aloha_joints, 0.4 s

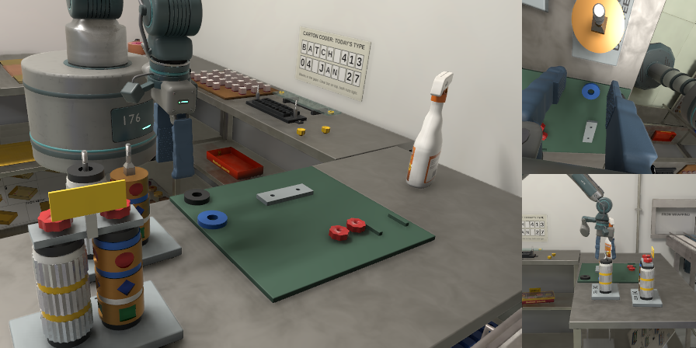R joints 28 43 94 -1 49 -92, 530 -268 152, -9 4 -99, -90 42 10, 64. Torso joints 249. Camera 1083 -844 477, -48 78 -41, 83 55 7
[0.487, 0.744, 1.645, -0.013, 0.849, -1.610, 0.71, 0.249]

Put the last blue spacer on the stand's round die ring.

[0.378, 0.842, 1.660, 0.012, 0.739, -1.528, 0.67, 0.249]
